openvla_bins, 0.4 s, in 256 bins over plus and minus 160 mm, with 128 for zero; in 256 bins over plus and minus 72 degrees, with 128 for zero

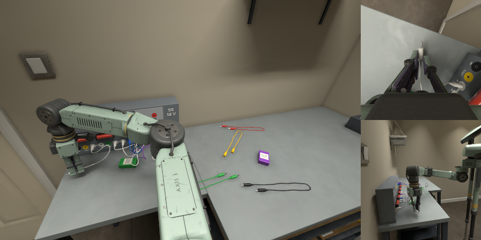R -406 188 588, -8 87 48, -55 -44 71, 10. Base. Camera 520, 0 -85 -53

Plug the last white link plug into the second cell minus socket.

135 102 120 127 181 166 0 128 128 128
